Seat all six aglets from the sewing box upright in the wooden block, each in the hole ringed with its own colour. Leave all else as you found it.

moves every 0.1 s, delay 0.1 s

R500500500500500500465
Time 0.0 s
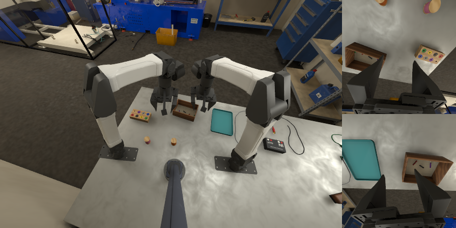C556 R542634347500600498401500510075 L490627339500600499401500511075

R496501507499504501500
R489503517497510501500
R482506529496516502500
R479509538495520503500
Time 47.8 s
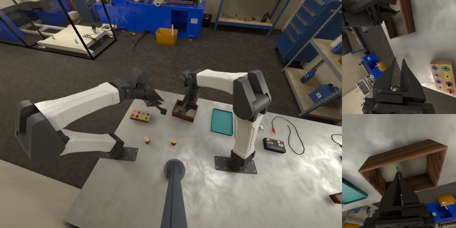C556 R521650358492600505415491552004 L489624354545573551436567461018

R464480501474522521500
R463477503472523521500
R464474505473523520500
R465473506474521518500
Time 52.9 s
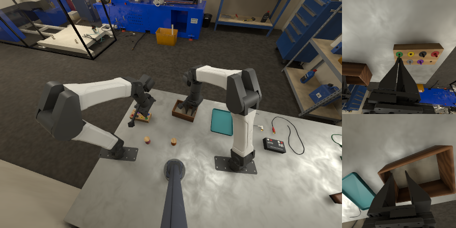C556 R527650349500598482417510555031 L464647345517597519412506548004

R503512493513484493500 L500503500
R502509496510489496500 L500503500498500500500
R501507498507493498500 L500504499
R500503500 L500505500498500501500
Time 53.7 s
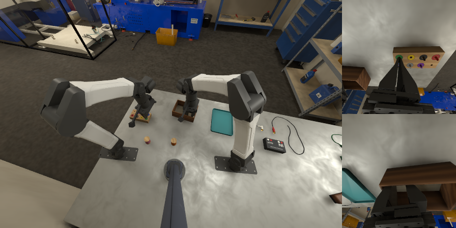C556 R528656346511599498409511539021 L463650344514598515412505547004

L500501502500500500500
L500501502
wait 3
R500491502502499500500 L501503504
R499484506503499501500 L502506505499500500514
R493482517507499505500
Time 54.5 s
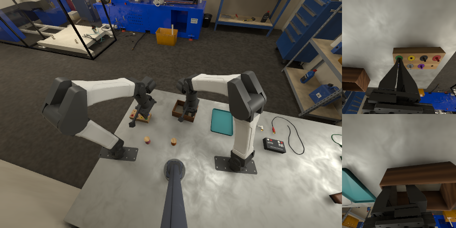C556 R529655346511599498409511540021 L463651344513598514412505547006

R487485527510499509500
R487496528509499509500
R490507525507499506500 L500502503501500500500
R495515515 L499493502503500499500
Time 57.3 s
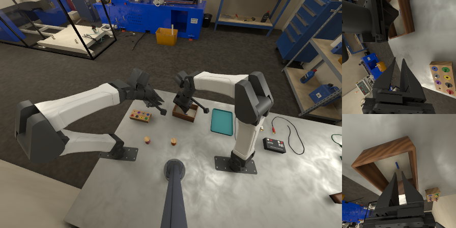C556 R522650355473596506459494409014 L489624354546573551437567461018

hold
R496496500502497502500
hold
hold
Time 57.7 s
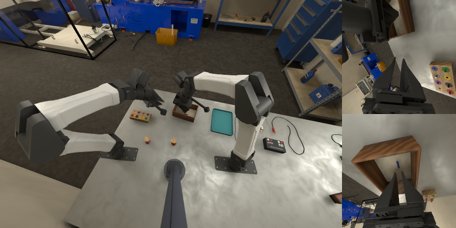C556 R522650355473596506463495407014 L489624354546573551437567461018

R499510499500501500500
R501522499499503498500
R501525498499503498500
R500522498
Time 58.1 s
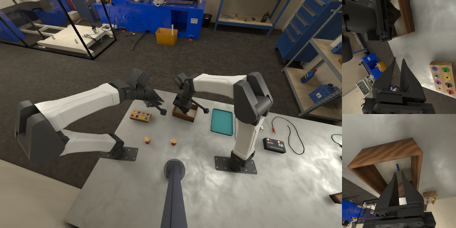C556 R522655355474596506460495408014 L489624354546573551437567461018

R501516497
hold
R501509498499500499486
hold
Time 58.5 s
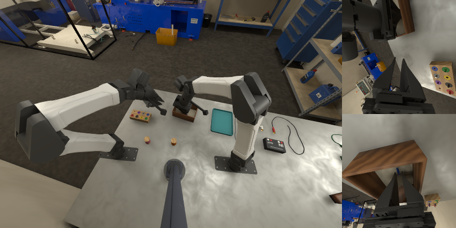C556 R522656355473596507460495409004 L489624354546573551437567461018

hold
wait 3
R499487499498503501500
R496467500496508503500
R490457496490519504500
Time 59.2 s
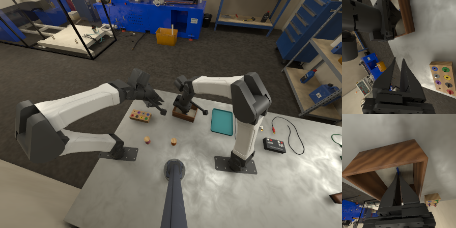C556 R522656355473596506459494409004 L489624354546573551437567461018

R486458494484531505500
R483466492479538505500
R481477490476540504500
R480486490474540503500
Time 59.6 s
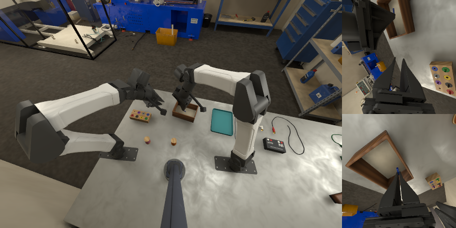C556 R516640352467594497427473437004 L489624354546573551437567461018

R479489493473541502500
R479489498473541501500
R478489501472540500500
R478490505472539499500
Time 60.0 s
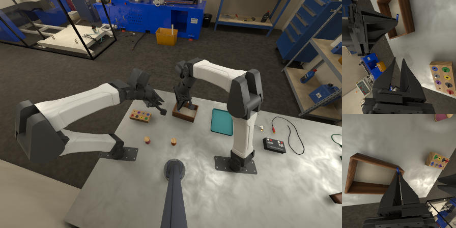C556 R508635350460590484409459496004 L489624354546573551437567461018

R478490508471539498500
R480491511470538497500
R482493514469537496500
R485497516470534495500
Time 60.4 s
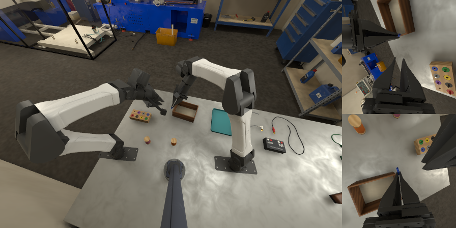C556 R500631353451583474422471555004 L489624354546573551437567461018

R487500517472532495500
R490504516478525497500
R492507514484519498500
R495507510491511500500
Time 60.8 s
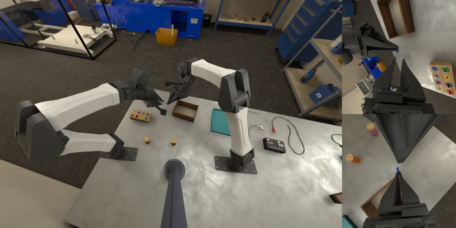C556 R496630358445577469446496584004 L489624354546573551437567461018

hold
hold
hold
L505508505500500501500
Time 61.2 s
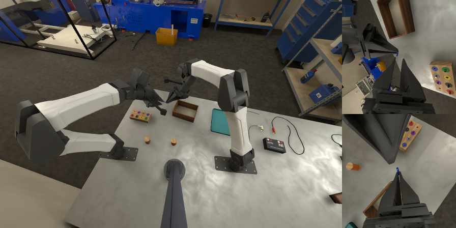C556 R494631360442575469453501588004 L489624354546573551437567461018

L508516511501499503500
L509518511
L507514507500499502500
L504511503
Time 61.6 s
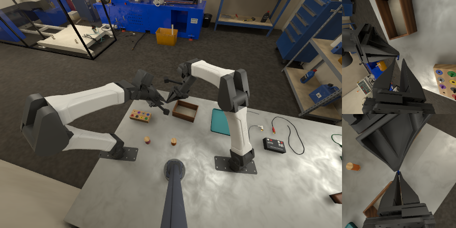C556 R494631360442575469453501588004 L492628357544573552435566462018

hold
hold
L501504500500499501482
hold
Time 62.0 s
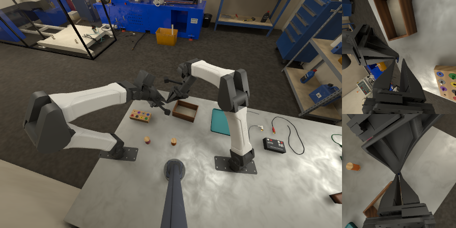C556 R494631360442575469453501588004 L492629357543574552435565462018

hold
L498506500
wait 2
R500506501498501500510
R501503501498501500536 L497505499499500502500
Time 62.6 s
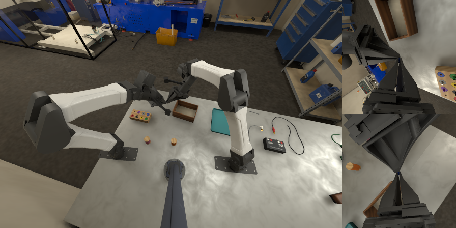C556 R494631360442575469453501588004 L493629357543573553435566462004

R509489501500501501500 L491500497501505505500
R518473499501500501500 L484497494503511510500
R528461495502501502500 L477502493504518517500
R533454492 L474508494505524521500
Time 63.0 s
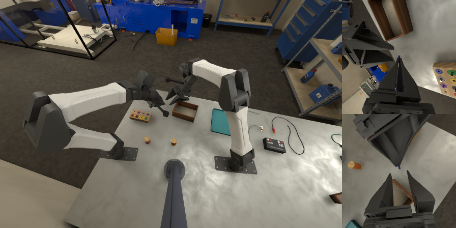C556 R497629360443575468454503588040 L490630356541576550428561467004

R531458490503502503500 L472512494505528523500
R524469488502502502500 L470515494504531524500
R515483490 L469515493501533524500
L470515494499532522500
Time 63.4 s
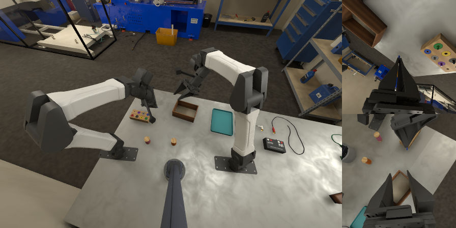C556 R508615357440575472456499590040 L478635353533584543407536501004

L475513496498529518500
L480512497497525515500
L486511499496519511500
L490511500495514508500
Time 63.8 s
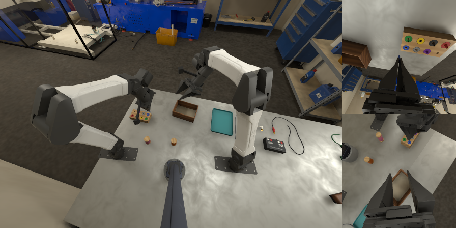C556 R510614357440575472456498590040 L467642351522593529409509541004

L493510501494509506500
L496508502495505504500
L499505502496503502500
hold
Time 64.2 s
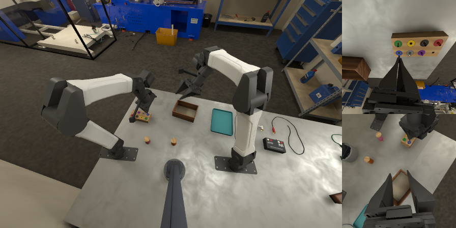C556 R510614357440575472456498590040 L465646352517596522413505550004

hold
hold
L502501501
L504502501498501498500
L504503501
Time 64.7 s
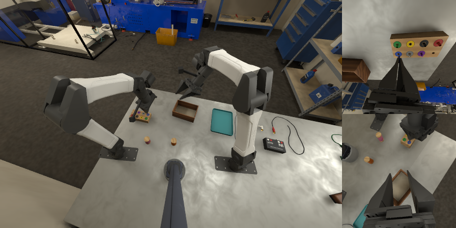C556 R510614357440575472456498590040 L465647351517596520414505550004

L503502501499500499500
L502502502
hold
L502503502499500500500
L501505501
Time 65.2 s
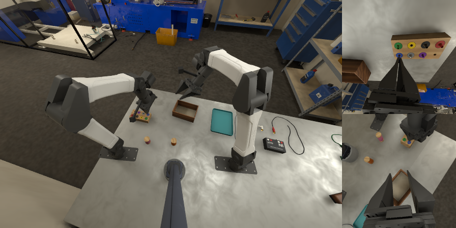C556 R510614357440575472456498590040 L465648351517597518414506551004

L500506502498500501500
L500506501498500501500
L500507501498500502500
L500506501499500501500
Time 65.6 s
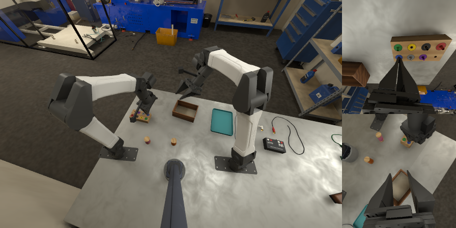C556 R510614357440575472456498590040 L465650351516597516414506550004

hold
hold
L500503501
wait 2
L500505503499500501500
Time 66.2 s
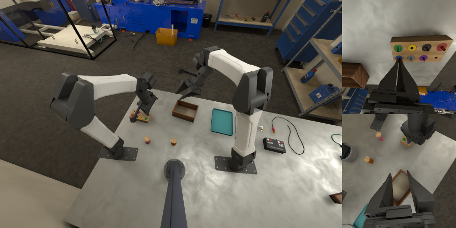C556 R510614357440575472456498590040 L465650351516598515414506550004

L501508504499500501514
hold
hold
hold
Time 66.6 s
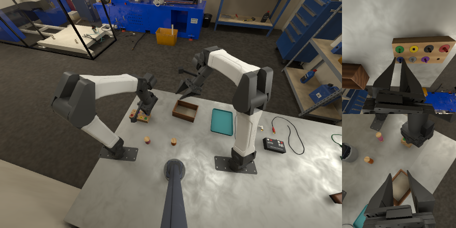C556 R510614357440575472456498590040 L465651351516598514414506550018

hold
L500505504
L500503504
L499494502503500499500
